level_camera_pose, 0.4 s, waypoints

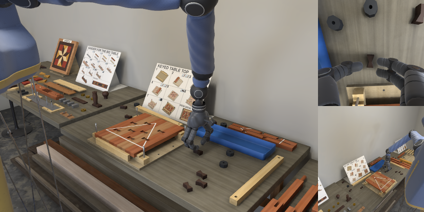R 164 684 1204, 1 100 0, -78 0 -63, 32, tips 0 -31 159, 15 23 160, -15 24 160. Base. Camera 724, -1 37 93, 100 2 0
R541671551501600500422500437032t500500500i500500500m500500500 B500500500

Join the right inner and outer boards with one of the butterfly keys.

R541671551501600500422500437024t500507498i500497499m500496499
